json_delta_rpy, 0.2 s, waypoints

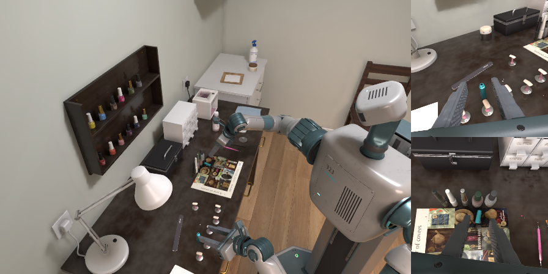R 261 -632 116, 28 -38 -88, -81 -59 0, 38. L 501 -218 103, 36 -80 -48, -91 -41 0, 49. Camera 788 361 1094, -34 -71 -62, -90 44 0

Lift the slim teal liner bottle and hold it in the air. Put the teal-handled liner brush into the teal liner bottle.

{"right": {"position": {"x": 6.2, "y": -8.8, "z": -37.4}, "rotation": {"roll": -0.2, "pitch": -0.4, "yaw": -1.8}, "grip": 0.24}, "left": {"position": {"x": 3.6, "y": -12.5, "z": -29.3}, "rotation": {"roll": 0.1, "pitch": 0.1, "yaw": 1.2}, "grip": 0.30}}
